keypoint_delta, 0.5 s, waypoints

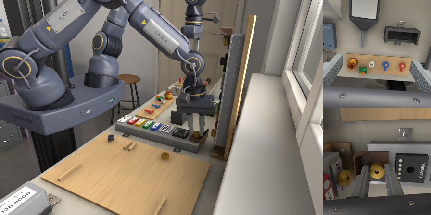R 124 340 589, 13 99 -6, -92 14 36, 23. L 126 146 876, 0 100 0, -43 0 -90, 110. Base. Camera 1149, 1 40 92, 100 -3 0

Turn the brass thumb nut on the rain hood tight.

R499501501513497485492503511 L500500500 B500500500
